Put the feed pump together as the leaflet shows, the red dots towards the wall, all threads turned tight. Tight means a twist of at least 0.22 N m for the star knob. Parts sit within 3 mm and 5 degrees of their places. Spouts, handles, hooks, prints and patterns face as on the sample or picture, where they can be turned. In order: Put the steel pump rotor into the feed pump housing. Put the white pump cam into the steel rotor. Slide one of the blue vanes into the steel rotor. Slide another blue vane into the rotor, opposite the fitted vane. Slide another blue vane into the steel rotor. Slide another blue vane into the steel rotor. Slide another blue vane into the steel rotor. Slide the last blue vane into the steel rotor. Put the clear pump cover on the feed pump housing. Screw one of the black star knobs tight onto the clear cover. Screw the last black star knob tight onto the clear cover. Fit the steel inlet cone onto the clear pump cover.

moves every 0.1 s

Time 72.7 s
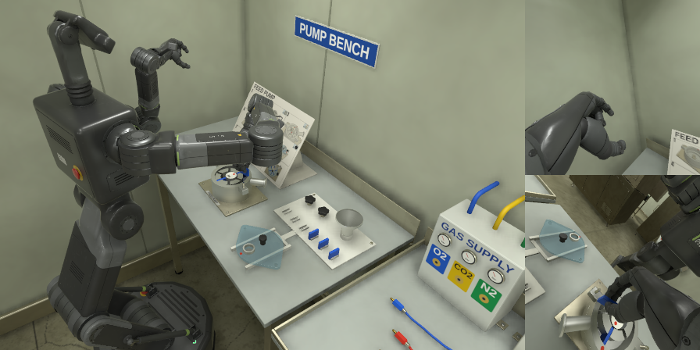C536 R484691526500600500440500420003t515538624i523556625m507556625r490542556l478541551e502634474 L429619604551565557514559420034t515487624i515419626m506457574r490459566l479461560e385674582

R485508511500485500500e494492523
R491509506500491500500e496496515
R495507502501496500500e498497508
R497507501501498500500e499496504
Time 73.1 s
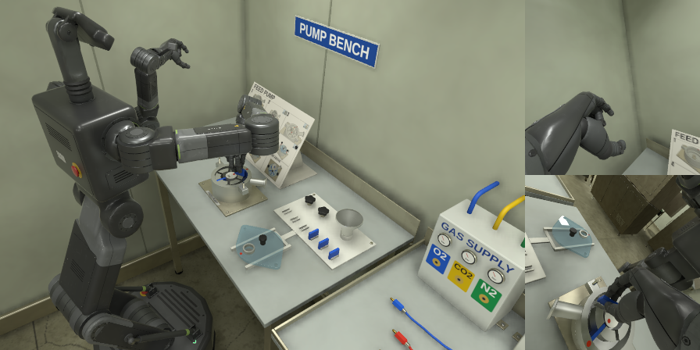C536 R480694529500600500453500412003t515538624i523556625m507556625r490542556l478541551e500631480 L429620604551564557514559420034t515487624i515419626m506457574r490459566l479461560e384674582

R498507500e499496504
R499507500e499496504
Re500499501
Le500501500
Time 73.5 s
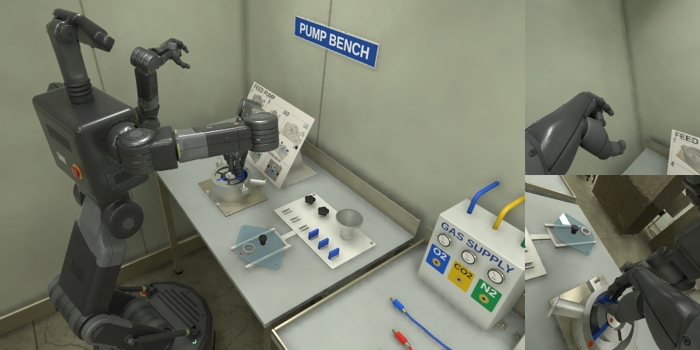C536 R480697529500600500454500411003t515538624i523556625m507556625r490542556l478541551e500630481 L429619604551564557514559420034t515487624i515419626m506457574r490459566l479461560e385674582

hold
Rt501515495r500501499l500500499 L498498499500500499500
hold
hold
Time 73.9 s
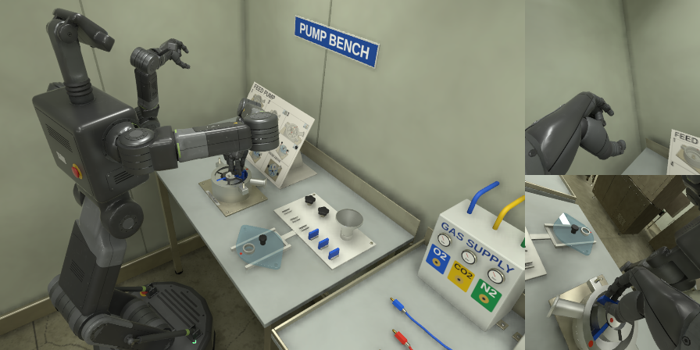C536 R480697529500600500454500411003t515538624i523556625m507556625r490543556l478542551e500629481 L429620604552564556514559420034t515487624i515419626m506457574r490459566l479461560e385674581

hold
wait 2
R499500499
R499503499500500499500
R499505500
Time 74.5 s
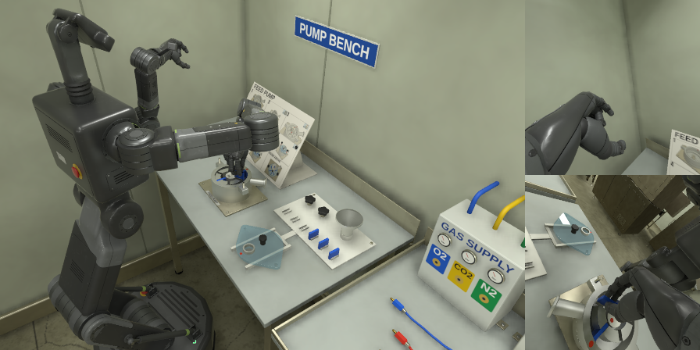C536 R480698529500600500454500411003t515538624i523556625m507556625r490543555l478541550e500630481 L429620604552564556514559420034t515487624i515419626m506457574r490459566l479461560e385674582

R499505500500501499500
R499504500500501499500
R499505499
R498505500
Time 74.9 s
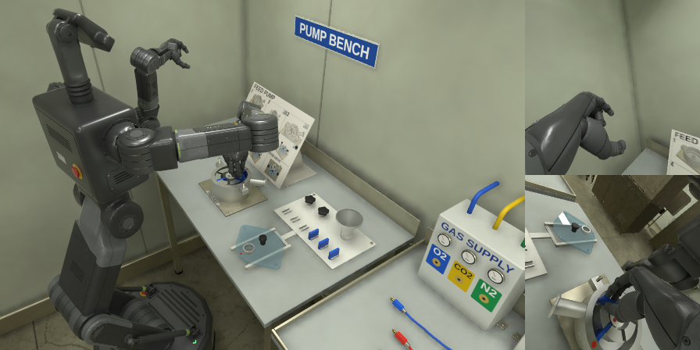C536 R480700529501600500453500412003t515538624i523556625m507556625r490543555l478541550e500631482 L429620604552564556514559420034t515487624i515419626m506457574r490459566l479461560e385674582

R498505500
R499504500
R499504499
R499503499
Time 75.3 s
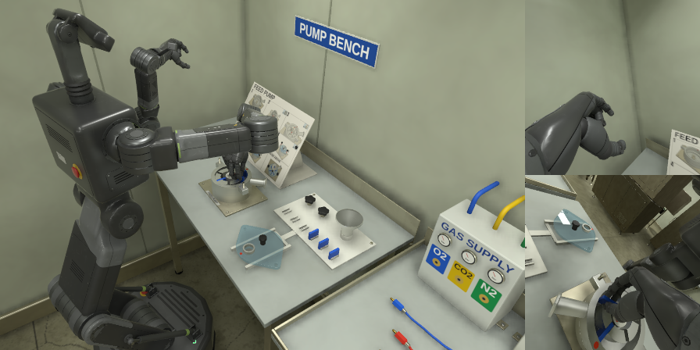C536 R480702529501600500453501412003t515538624i523556625m507556625r490543555l478541550e499632482 L429620604552564556514559420034t515487624i515419626m506457574r490459566l479461560e385674582

hold
R499499500
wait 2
R499498500t501508497i500496498m499496498
Rt501500500i500499500m500499500
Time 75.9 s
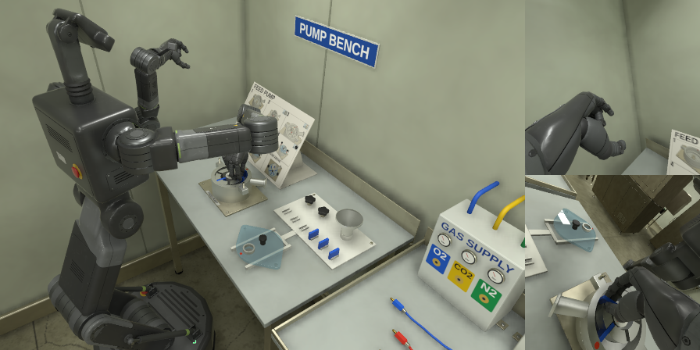C536 R480703529501600500453501412003t515538624i524556625m507557625r490543555l478541550e499632482 L429620604552564556514559420034t515487624i515419626m506457574r490459566l479461560e385674582

Rt500499500i500501500m500501500
R499498499t500499500i499502500m500502500
Rt500499500i500502500m500502500
R499497499t500498500i500503500m500503500
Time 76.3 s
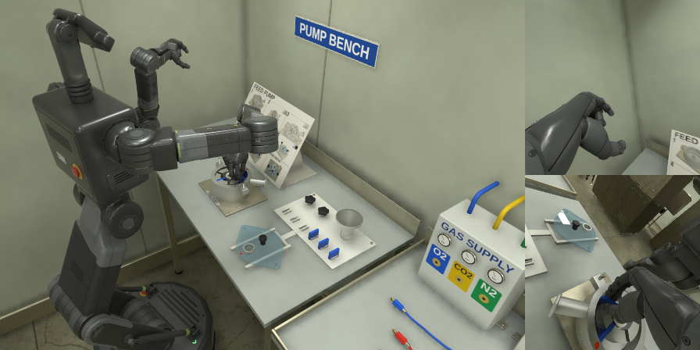C536 R480702529501600500453501412008t515536624i523558625m507559625r490543555l478541550e500632482 L429620604552564556514559420034t515487624i515419626m506457574r490459566l479461560e385674582

R499492500t500492500i500507500m500507500r500499504l501498502
R499486500t500493500i500506500m500506500l501498505
R502482497500498500500r500498507l500499504e501488498
R506482493500496500500r500499504l500499506e501482495
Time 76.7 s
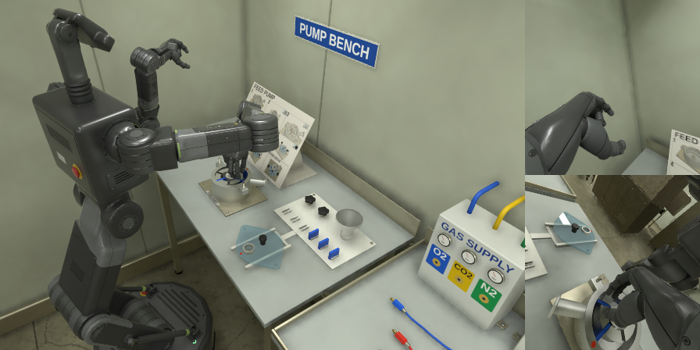C536 R480698529501600500454501411021t515529624i524565625m507565625r490541560l478540554e500629481 L429620604552564556514559420034t515487624i515419626m506457574r490459566l479461560e385674581

R515483484500491500500e503479488
R525485476500487500500r500500502l501500504e504477481
R534489468500483500500l501500502e505480474
R538492464500481500500r500500502e504480472
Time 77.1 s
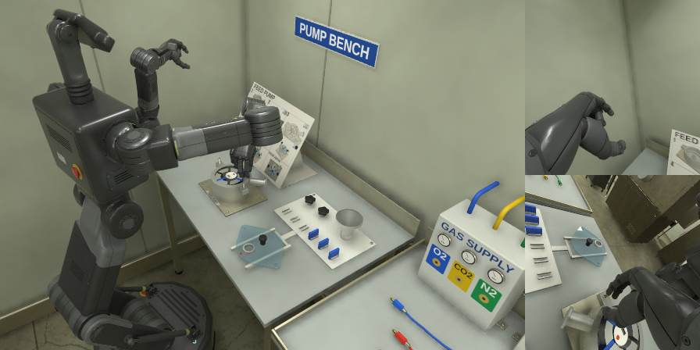C536 R490693520501600501469501405022t515529624i524565625m507565625r490541563l479539559e501621474 L428620604552564556514559420034t515487624i515419626m506457574r490459566l479461560e385674582

R540499462499479500500r500500502e504486469
R541504461499479500500e503491468 L499499500
R541507462499479500500
R540509462500479499500
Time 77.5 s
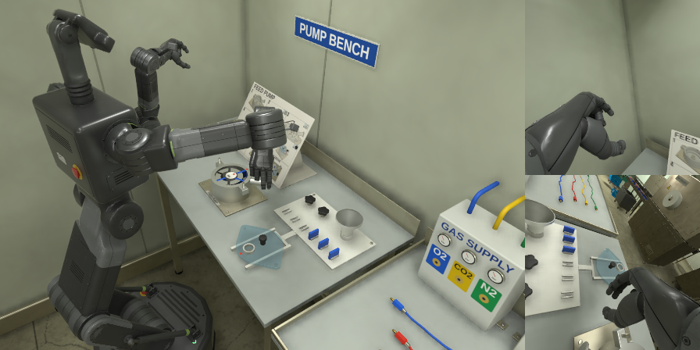C536 R507694505500600500497500400022t515529624i524565625m507565625r490541565l479539560e503617461 L429620604552564556514559420034t515487624i515419626m506457574r490459566l479461560e385674582

R541509462500479499500
R540510462500479499500r500499501
R541510462500479500500
R540510463500479500500
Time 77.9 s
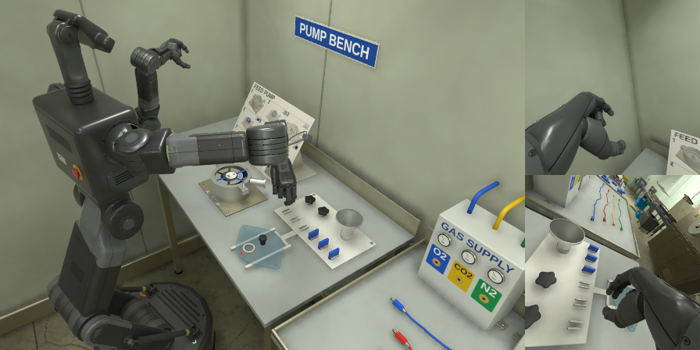C536 R523698490500600501526501403022t515529624i524565625m507565625r490540566l479539560e503619445 L429619604552564556514559420034t515487624i515419626m506457574r490459566l479461560e385674582

R541511462499479499500
R539513464500479499500e493516463
R533519469500482499500e493521467
R525525476500487499500e495520479
